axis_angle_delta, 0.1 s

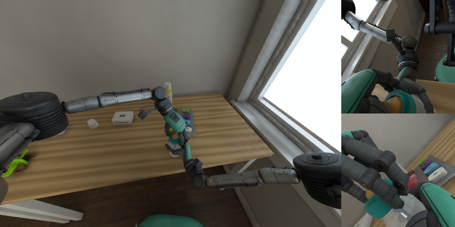R 449 37 76, 40 91 -7, 92 -40 1, 24, tips 16 24 122, 21 67 124, 4 58 124, -12 64 121, -27 82 109. L 435 9 130, 2 1 -100, 56 83 2, 63, tips 15 -6 125, 24 -84 125, 6 -85 125, -10 -42 57, -22 -41 52. Base. Head 4 38. Camera 120 6 573, 74 5 -67, 7 -100 -1

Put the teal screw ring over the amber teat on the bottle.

right position: -0.1 0.0 0.0; rotation: -0.70 0.51 0.50 0.1; gripper: 0.9; thumb: 0.2 2.7 -0.7; index: -0.1 -1.3 -0.3; middle: 0.0 -0.9 -0.4; ring: 0.0 -0.6 -0.2; little: -0.1 -0.1 0.0
left position: 0.1 0.1 0.1; rotation: 0.00 -0.02 1.00 23.1; gripper: 7.0; thumb: 0.0 0.2 0.0; index: 0.0 -0.5 0.0; middle: 0.0 -0.5 0.0; ring: 0.0 0.2 0.6; little: 0.1 0.1 0.5
base: 0.0 0.0 0.0
